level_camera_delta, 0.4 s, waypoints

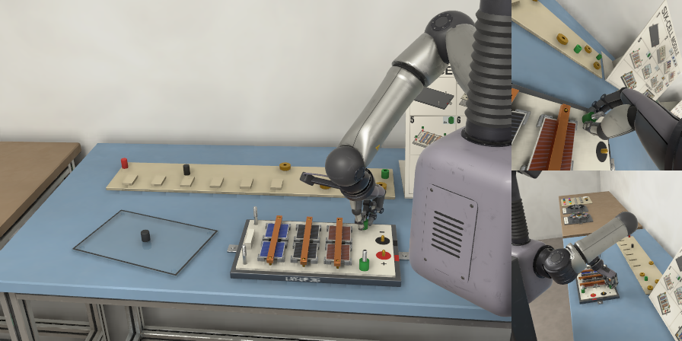R 186 659 1062, 1 100 5, 63 -4 78, 11, tips 12 27 105, 20 52 105, 5 49 105, -9 35 49. Base. Camera 694, -2 45 89, 100 5 0

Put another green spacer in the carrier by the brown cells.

R500500500499500499508t500495500i500504500m500505500r500500500 B500500500
